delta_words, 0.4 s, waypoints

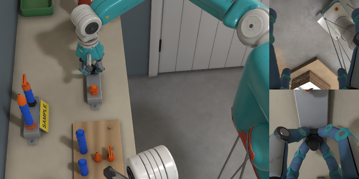R -135 1064 857, 0 100 0, -74 0 68, 23, tips 0 -18 123, 17 0 123, 0 18 123, -18 0 123. L 28 858 304, 0 100 0, -25 0 97, 126, tips 0 73 123, 73 0 123, 0 -73 123, -73 0 123. Base. Camera 1965, 0 81 59, 100 0 0

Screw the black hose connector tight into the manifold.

R right 0 cw 51 close 16t500516491i476500485m500475485r524500485 L right 1 tipaway 0 B500500500
